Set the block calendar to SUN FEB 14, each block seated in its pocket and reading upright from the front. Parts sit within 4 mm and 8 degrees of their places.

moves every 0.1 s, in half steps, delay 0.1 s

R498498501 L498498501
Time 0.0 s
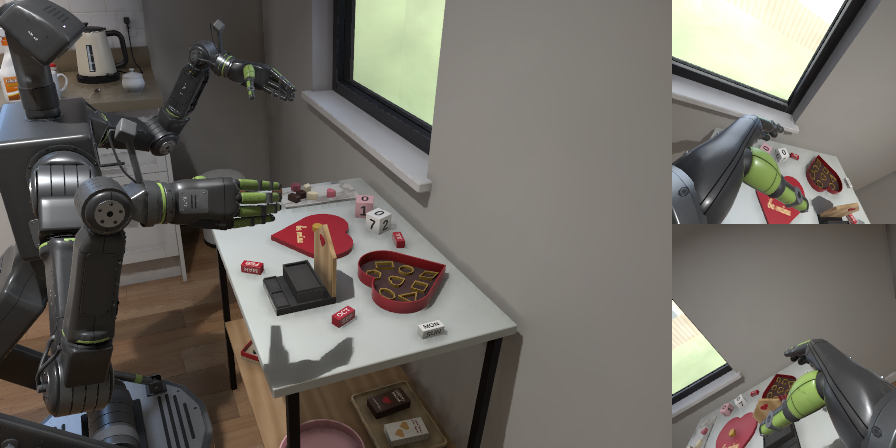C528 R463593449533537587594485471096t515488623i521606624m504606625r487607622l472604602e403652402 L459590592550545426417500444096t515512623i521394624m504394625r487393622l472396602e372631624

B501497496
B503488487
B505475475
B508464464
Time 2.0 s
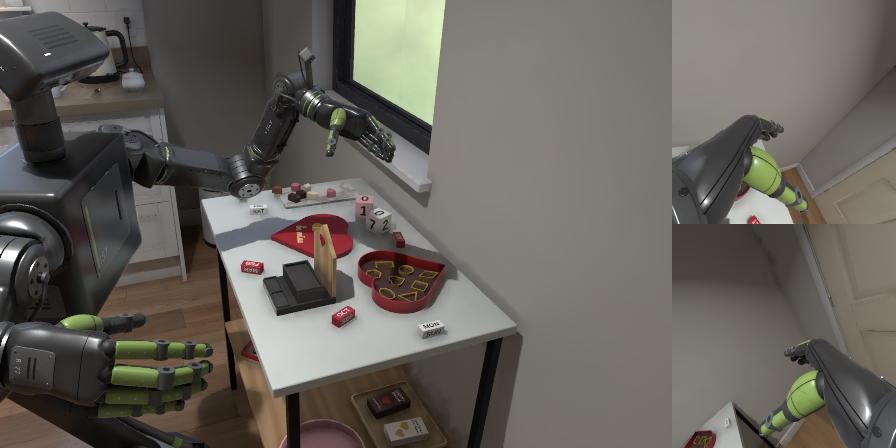C528 R457593357565537566575485435096t515488623i521606624m504606625r487607622l472604602e383652338 L511590489516545412402500482096t515512623i521394624m504394625r487393622l472396602e445631554

hold
hold
hold
Li499500500m500507500r500502500
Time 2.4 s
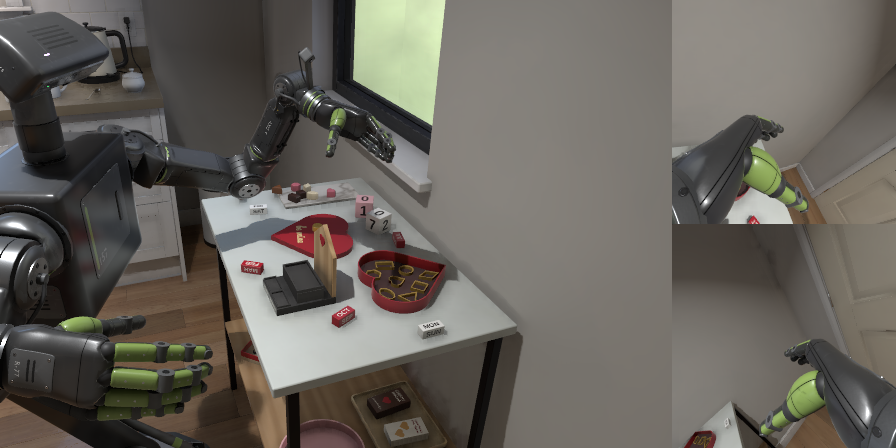C528 R457593356565537566575486435096t515488623i521606624m504606625r487607622l472604602e383652338 L511589489516546412402500482096t515512623i521394624m504394625r487393622l472396602e445631554

Li497500500m500533494r500520501l501508504
Li495500500m501555473r501551487l503537506
Li495500500m502550457r502562457l507561486
Lm502527461r502541448l506553460
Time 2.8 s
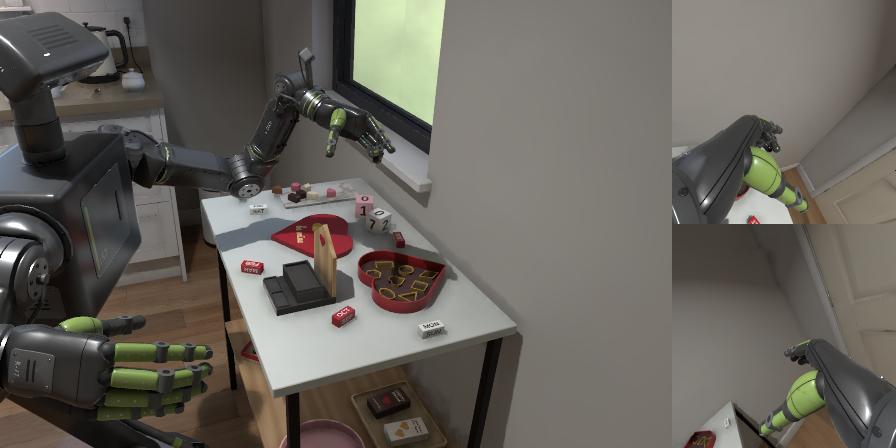C528 R457593356565537566575486435096t515488623i521606624m504606625r487607622l472604602e383652338 L511590489516546412402500482079t515512623i517395624m505441609r488433616l474421609e445631554

Lr502515463l504526456
Lm501503492r501501487l500503474
Lm500501495l500500492
Lm500500496r500499496l501500495
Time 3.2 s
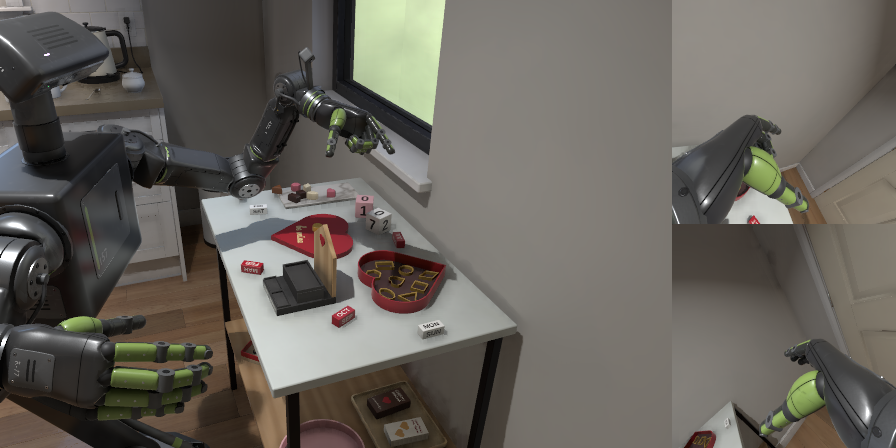C528 R457593356565537566575485435096t515488623i521606624m504606625r487607622l472604602e383652338 L511590489516546412402500482071t515512623i515395624m506457578r490460570l478461564e445631554

L502504510501500502500t500489502i500517502
L506514528503500503500
L510526550508498510500t500486501i500509501
L514538570515498518500t500491500i500503500
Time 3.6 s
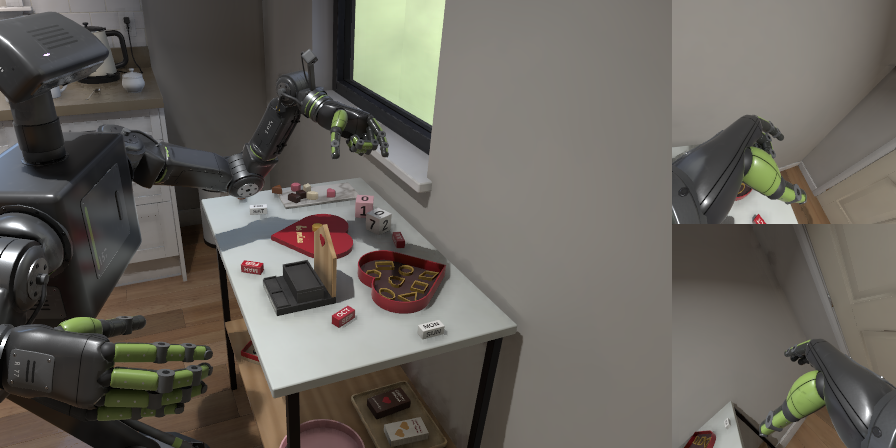C528 R457593356565537566575486435096t515488623i521606624m504606625r487607622l472604602e383652338 L512592493515548413402498481054t515502625i515410626m506456574r490460566l479461560e443631555

L518544581521496522500t500495500i500507500m500500499r500500499l500499499
L519546585524494523500i500502500m500500499r499500500l500499500
L519546585524494525500t500492500i500507500r500500499l500500499e496474517
L517546585524494523500t500500499i500497500m500500501r500500501l500500501
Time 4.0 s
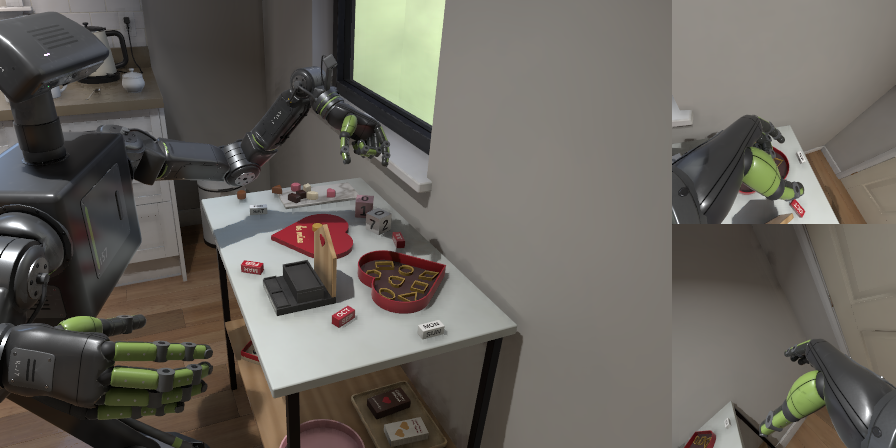C528 R457593356565537566575485435096t515488623i521606624m504606625r487607622l472604602e383652338 L517603511509563423404485477045t515495625i515414626m506456574r490460566l479461559e440626561

L518548583524492523500
L518546583526490522500
L518546583525490521500
L518548583525490521500
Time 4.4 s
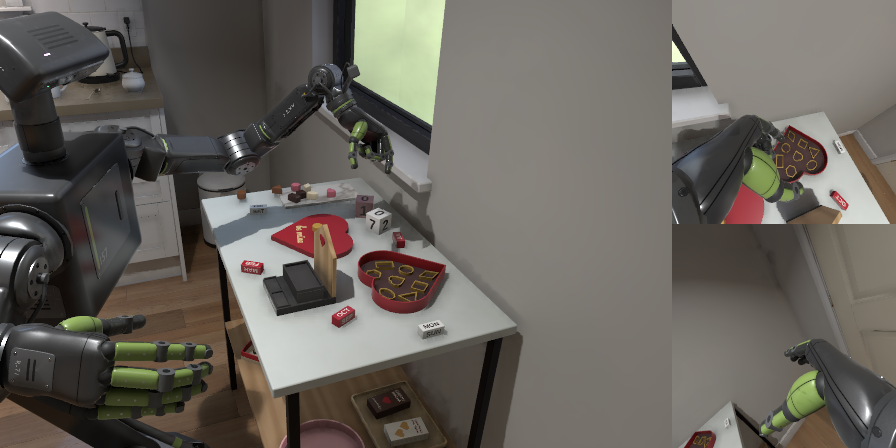C528 R457593356565537566575485435096t515488623i521606624m504606625r487607622l472604602e383652338 L521616532500578438410473466046t515496624i515412626m506456575r490460567l479461560e440619564

L518550583527490520500l500500499
L518548581529490519500
L518548581528488517500
L520550580527488515500e517486487
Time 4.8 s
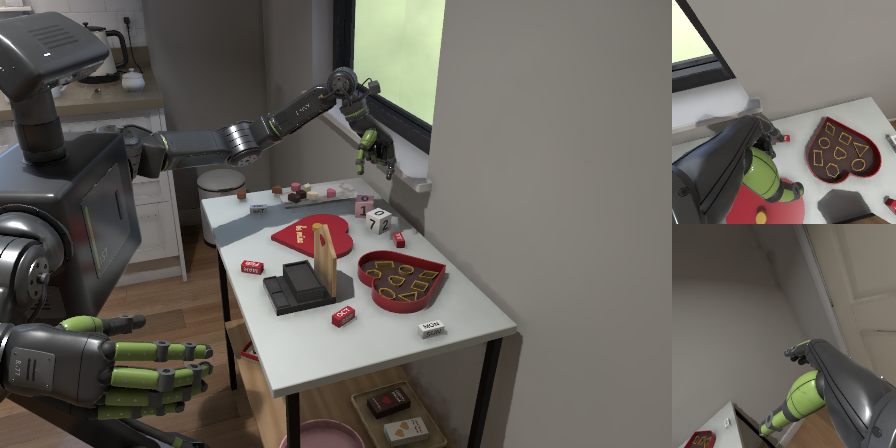C528 R457593357565537566575485435096t515488623i521606624m504606625r487607622l472604602e383652338 L525626549492588452417468455047t515496624i515411626m506456575r490460567l478461559e442615564

L517552579529488515500e520490484
L516554577529488515500
L515554569528488513500
L513552557525488510500
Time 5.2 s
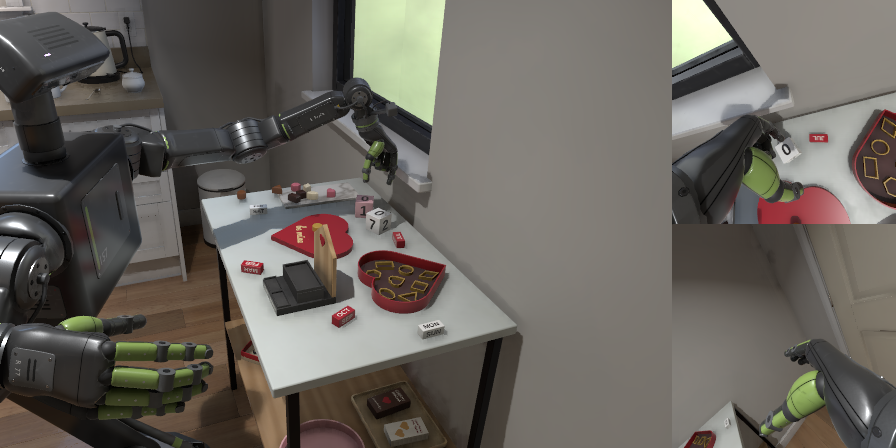C528 R457593357565537566575485435096t515488623i521606624m504606625r487607622l472604602e383652338 L529638567485594470425469441047t515496624i515411626m506456575r490460567l478461559e446611561

L511546541520492507500
L508538521514496503500
L505528507
L503518501502498499500
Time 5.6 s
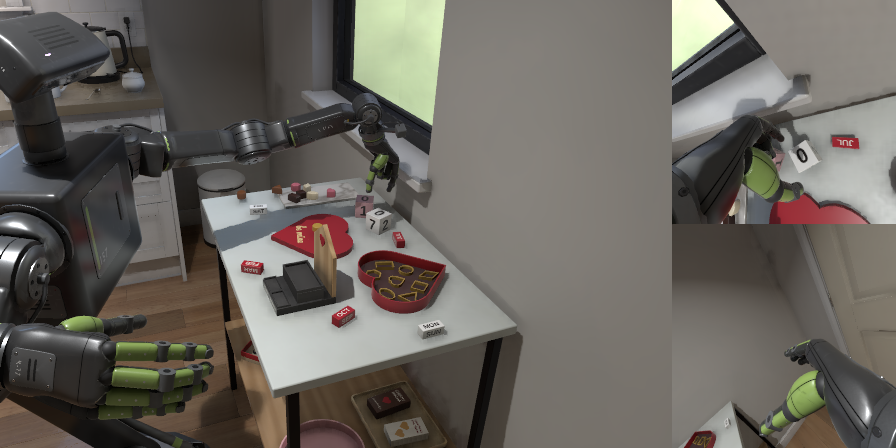C528 R457593356565537566575486435096t515488623i521606624m504606625r487607622l472604602e383652338 L531648575481596482430474434047t515496624i515411626m506456575r490460567l478461559e449611557

L500510500
hold
hold
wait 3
L498496501
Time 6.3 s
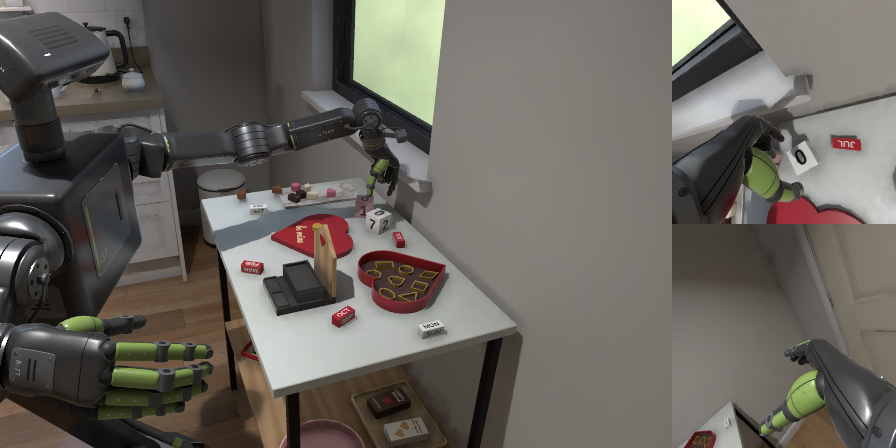C528 R457593357565537566575485435096t515488623i521606624m504606625r487607622l472604602e383652338 L531650575481597482430474433047t515496624i515411626m506456575r490460567l478461559e449612557

hold
hold
hold
L499522498
L501548497502500499500
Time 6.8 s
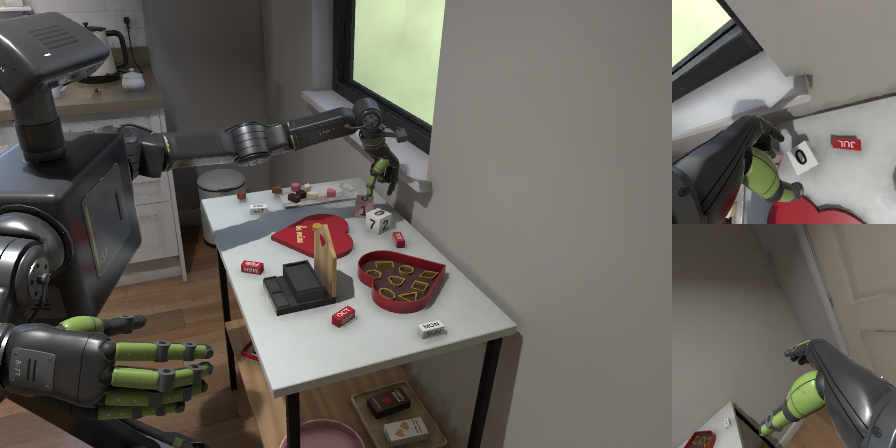C528 R457593356565537566575485435096t515488623i521606624m504606625r487607622l472604602e383652338 L531652575481597482430474433047t515496624i515411626m506456575r490460567l478461559e448613557

L502562499
L500560500t500497500i500502499
L500548500t500493501i500503500m500500499r500500499
L500534500t500494501i500503500
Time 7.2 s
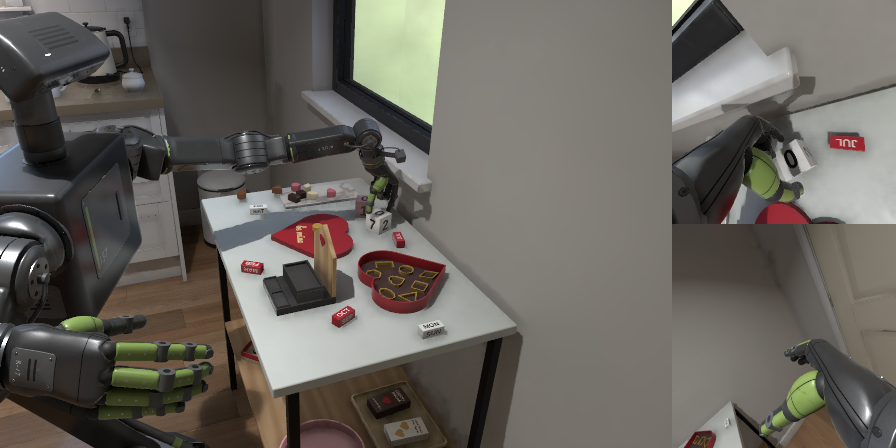C528 R457593357565537566575486435096t515488623i521606624m504606625r487607622l472604602e383652338 L532665575481597482430474433043t515493624i515413625m506456574r490460566l478461559e448618556

L497518499t500489500i500512500
L497506499t500496500i501506500
L498500501t500499500i500502500m500500501
Lt500499500i500504500
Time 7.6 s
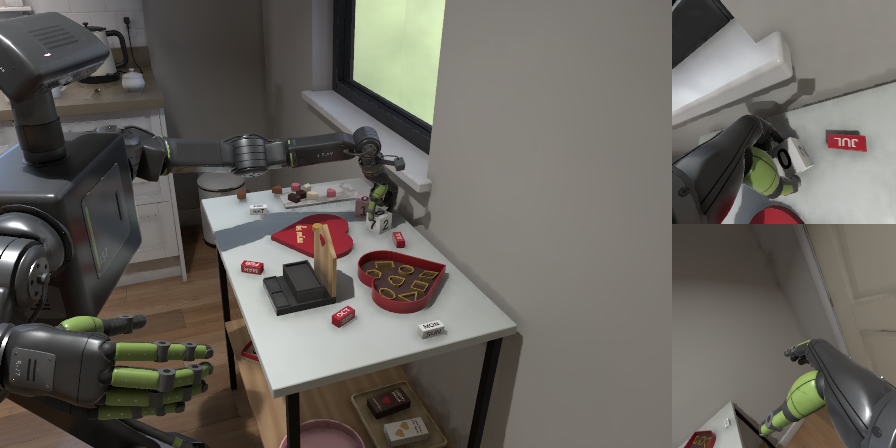C528 R457593356565537566575485435096t515488623i521606624m504606625r487607622l472604602e383652338 L532668575482597482430475433034t515487625i515420626m506456574r490460566l478461559e447620556

Lt500491499i500512499m500500498r500500498l500500499
Lt501483497i502520496m500500497r500500497l501500497
L499494498t501481497i502520496m500500497r500500497
L497476499t501479496i502522495m500500497r500500497l501499497
L497456499502498499500i502521496m500500497r500500497
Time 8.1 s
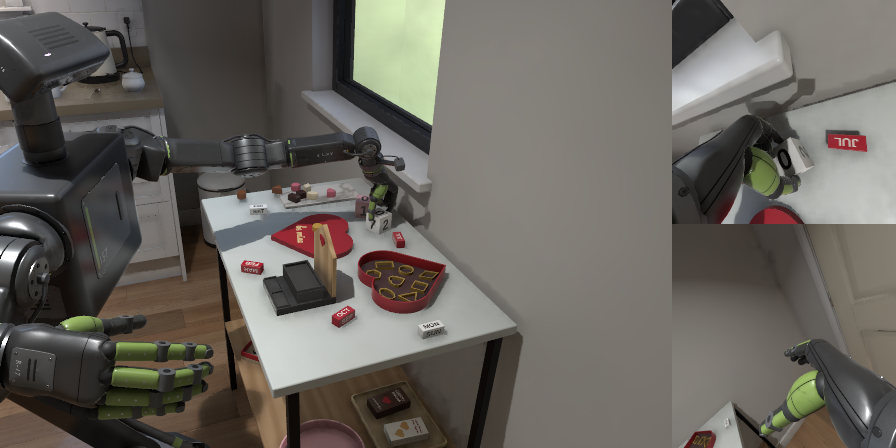C528 R457593357565537566575485435096t515488623i521606624m504606625r487607622l472604602e383652338 L532668575482597482430474433030t515485624i515424625m506456572r490460563l479461557e447620556

L494440496504486500500m500500497r500500497l500500498
L490432491507474502500m500500497r500500497l500500498e506484498
L487434488509466501500e504482499
L485440484511464500500t501481497i502521496m500500497r500499497l500499498e504476500
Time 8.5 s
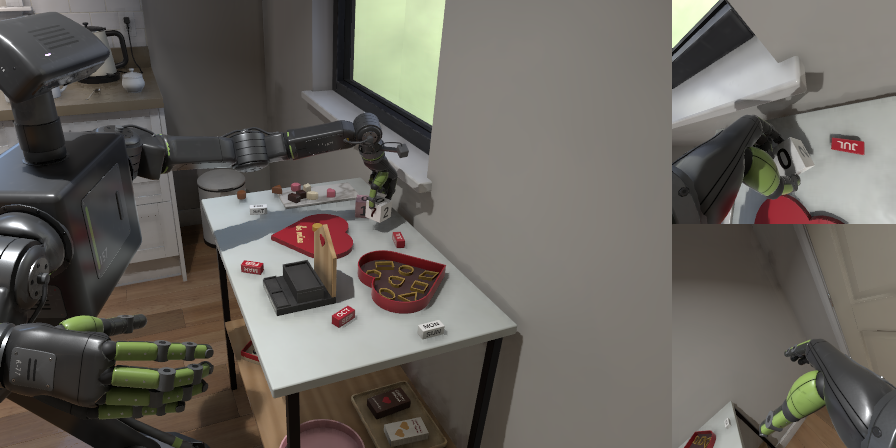C528 R457593357565537566575485435096t515488623i521606624m504606625r487607622l472604602e383652338 L531656574483597484438477425029t515484624i515423625m506456568r490460560l479460554e448616557

L485442482511462500500e505462502
L484444480509462501500t500482497i502519496m500500497l500499498e506456500
L481444479506464500500t500483497i502518496m500499498r499499499e508456499
L480444475506464500500t500484498i502517497m500499498l500499499e507458495
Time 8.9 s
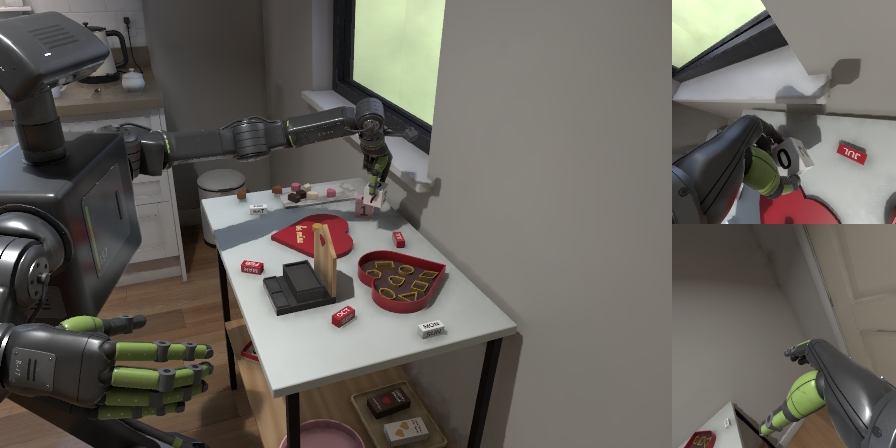C528 R457593357565537566575485435096t515488623i521606624m504606625r487607622l472604602e383652338 L528642569488599487465484408030t515485624i515423625m506456564r490459557l478459552e449607558

L477446474506464500500t501485498i502516497m500499499r500498499e506462493
L476450471506464500500e512472487
Re498500501 L475456469506464500500e508474488
L475460467506466498500e502448495
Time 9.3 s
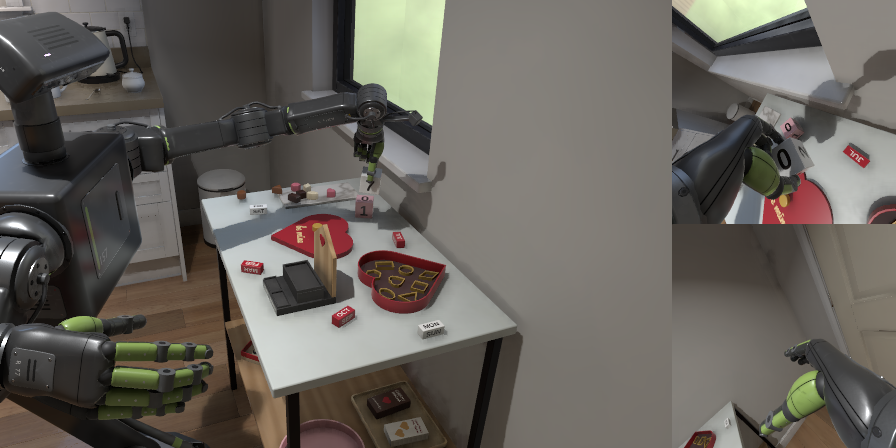C528 R457593356565537566575485435096t515488623i521606624m504606625r487607622l472604602e383652338 L523632563493599490492489401031t515485624i515424625m506455563r490457556l478458551e451599556

L471464462506466498500e493418498
L465466460504464499500e491408493
L463470458503462497500e491420488
L462478457503462497500e495428481
